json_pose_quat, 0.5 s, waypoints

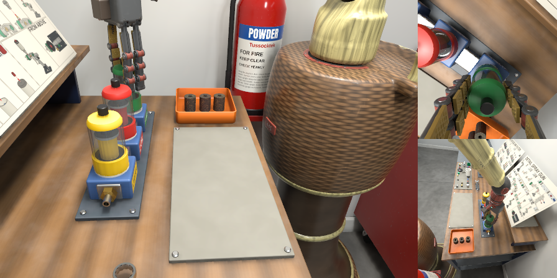R 571 1 987, 0 0 -100, 49 -87 0, 52. Camera 580 672 1242, -25 -81 -53, -96 27 3
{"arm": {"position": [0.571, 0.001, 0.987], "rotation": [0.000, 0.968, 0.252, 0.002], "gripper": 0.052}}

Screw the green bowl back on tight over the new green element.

{"arm": {"position": [0.570, 0.001, 0.986], "rotation": [-0.002, 0.954, -0.299, 0.003], "gripper": 0.041}}
